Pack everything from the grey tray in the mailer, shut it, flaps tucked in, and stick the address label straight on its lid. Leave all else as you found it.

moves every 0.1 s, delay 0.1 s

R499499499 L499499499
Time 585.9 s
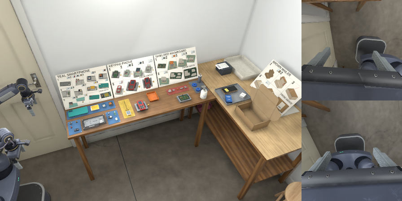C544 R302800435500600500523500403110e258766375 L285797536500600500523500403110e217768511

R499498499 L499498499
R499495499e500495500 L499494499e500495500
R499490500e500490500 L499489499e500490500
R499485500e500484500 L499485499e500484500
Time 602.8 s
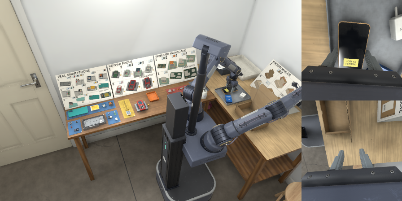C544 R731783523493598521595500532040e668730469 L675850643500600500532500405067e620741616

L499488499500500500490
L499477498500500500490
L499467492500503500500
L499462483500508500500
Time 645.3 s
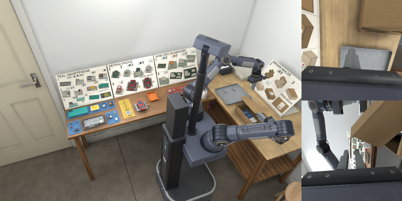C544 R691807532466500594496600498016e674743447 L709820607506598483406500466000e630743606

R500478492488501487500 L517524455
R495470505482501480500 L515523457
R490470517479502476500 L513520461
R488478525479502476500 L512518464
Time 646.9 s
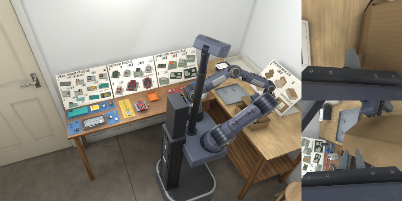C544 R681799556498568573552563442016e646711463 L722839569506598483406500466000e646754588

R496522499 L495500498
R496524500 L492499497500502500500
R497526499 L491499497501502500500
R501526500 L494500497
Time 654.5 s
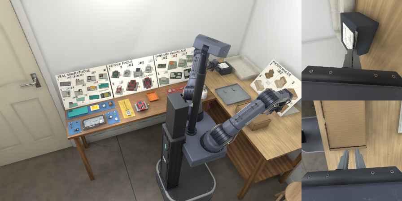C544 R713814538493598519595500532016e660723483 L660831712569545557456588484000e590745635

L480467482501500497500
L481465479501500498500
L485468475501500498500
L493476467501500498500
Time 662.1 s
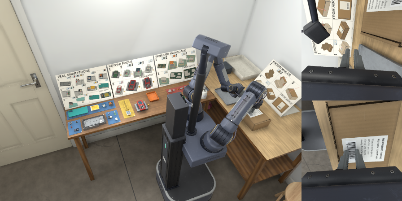C544 R691834558500600501594500533016e652728508 L686813593582551528452586484010e604716598

R499505499
R499501499
R499494499
R499486499
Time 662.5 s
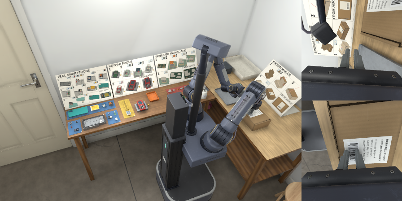C544 R691835558500600501594499533016e652728508 L686813593582551528452586484010e604716598

R500486499
hold
hold
R499499499
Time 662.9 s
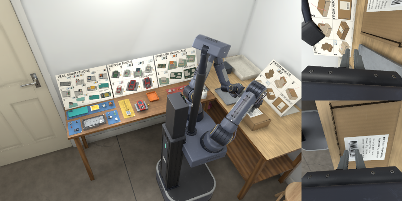C544 R691831558500600501594500533016e651727507 L686813593582551528452586484010e604716598

hold
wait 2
L499499498
hold
hold
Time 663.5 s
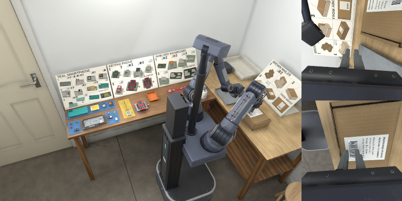C544 R691831558500600501594500533016e651727507 L686813593582551528452586484010e604716598

hold
R503488484502502500540 L500491503500500500540
R506476468503504501540 L500483506500500500540
R508469458505505501540 L500478507500500500540
R507470458505505501540 L500479507500500500540
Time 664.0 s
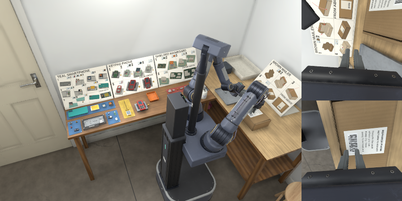C544 R692825550499600504596499529024e650720496 L686809595582551528452586484018e599713597

R508471460504505501540 L501479508500500500540
R509470460504505502534 L501480509500500500540
R508471461505504502500e490486465 L500487505
R508470460505505501500
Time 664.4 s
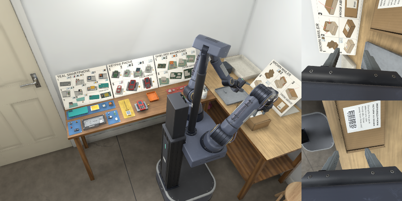C544 R695815535499600510597499523074e648715483 L687802598581551528452586483069e592710596

R507470460504505501500
R507473463504505501500
R505482476
R501493491
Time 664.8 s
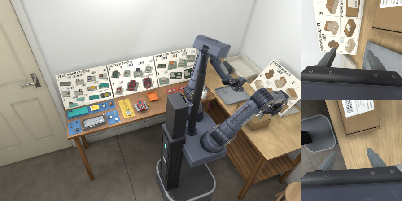C544 R699802518498598517599499516080e642709467 L687801598581551528452586484080e591710596

hold
hold
hold
hold
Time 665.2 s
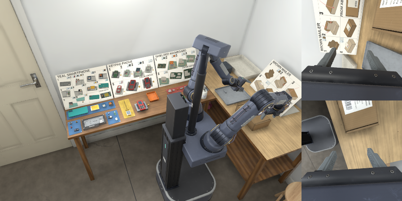C544 R699801517498598517599499516080e642709468 L687801598581551528452586484080e591710596

hold
hold
hold
hold
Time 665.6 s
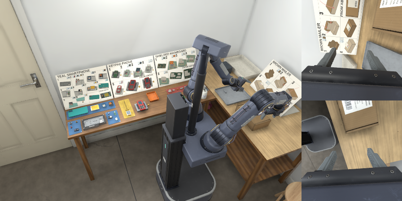C544 R699801517498598517599499516080e642709468 L687801598581551528452586484080e591710596

hold
hold
hold
hold
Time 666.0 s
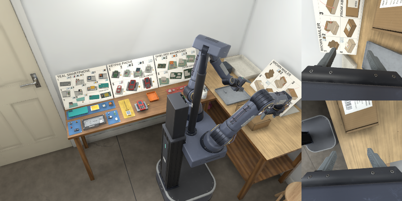C544 R699801517498598517599499516080e642709468 L687801598581551528452586484080e591710596

done
